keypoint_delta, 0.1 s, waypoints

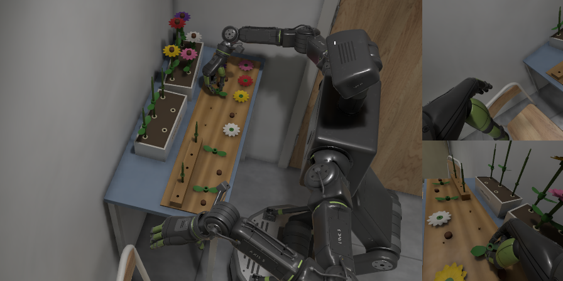R 99 1453 1361, 21 90 -37, -89 2 -45, 6, tips 15 31 124, 16 60 125, 7 44 72, -10 40 64, -21 39 57. L -21 1182 569, 0 100 0, 97 0 -25, 96, tips 15 12 123, 21 -106 124, 4 -106 125, -13 -107 122, -28 -104 102. Base. Camera 2254, 4 80 60, 100 -5 0

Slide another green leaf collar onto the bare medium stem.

R506411502477500486484500499t500504499i500496499m500500497r500500498l501500498 L501500499499500501499500501 B500500500
